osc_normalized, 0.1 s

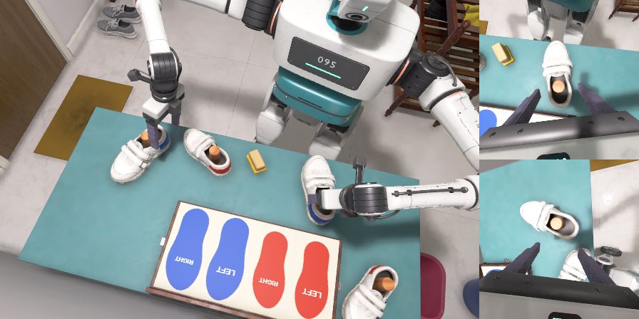R 432 -352 129, 21 -6 -98, -98 0 -21, 98. L 377 175 115, -27 -14 -95, -50 87 1, 98. Base. Camera 743 40 961, -38 -16 -91, -47 88 3

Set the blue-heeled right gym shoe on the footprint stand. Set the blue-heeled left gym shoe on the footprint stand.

[0.017, -0.063, -0.002, -0.085, -0.001, 0.305, -0.53, 0.000, 0.000, 0.000, 0.000, 0.000, 0.000, -0.53, 0.000, 0.000, 0.000]
